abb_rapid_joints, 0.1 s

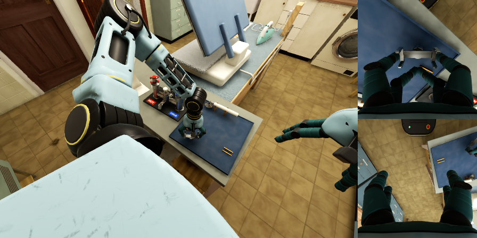R joints 108 21 -87 99 108 -96 -11, 411 -18 332, 0 0 -100, 0 100 0, 112, tips 19 -66 131, 19 66 131, -19 66 131, -19 -66 131. L joints -54 121 16 124 81 -45 15, 351 306 56, 0 0 -100, -75 66 0, 62, tips 19 40 131, 19 -39 131, -19 -4 131, -19 5 130. Torso joints 761. Base. Head 54 53. Camera 97 61 633, 35 48 -80, 81 -59 0
T_ROB_R: MoveAbsJ [107.5,21.3,-87.2,98.7,107.6,-96.5,-11.3], vmax, fine, tool0;
T_ROB_R: g_MoveTo 111.7;
T_ROB_R: Set_thumb [18.6,-65.8,131.2];
T_ROB_R: Set_index [18.6,65.7,131.2];
T_ROB_R: Set_middle [-18.6,65.7,131.2];
T_ROB_R: Set_ring [-18.6,-65.7,131.2];
T_ROB_L: MoveAbsJ [-54.1,120.8,15.7,123.7,81.1,-45.1,15.3], vmax, fine, tool0;
T_ROB_L: g_MoveTo 62.1;
T_ROB_L: Set_thumb [18.5,39.8,130.5];
T_ROB_L: Set_index [18.6,-38.5,131.1];
T_ROB_L: Set_middle [-18.6,-4.1,130.6];
T_ROB_L: Set_ring [-18.6,5.4,130.3];
Set_torso [761.5];
Set_base [0.0,0.0,0.0];
Set_head [54.0,53.5];

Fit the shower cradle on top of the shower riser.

T_ROB_L: MoveAbsJ [-42.3,114.7,10.6,123.6,87.1,-51.4,2.6], vmax, fine, tool0;
T_ROB_L: g_MoveTo 47.4;
T_ROB_L: Set_thumb [18.5,14.0,125.6];
T_ROB_L: Set_index [18.6,1.6,119.1];
T_ROB_L: Set_middle [-18.6,28.7,106.8];
T_ROB_L: Set_ring [-18.6,-25.4,108.4];
Set_base [-0.1,0.0,0.0];
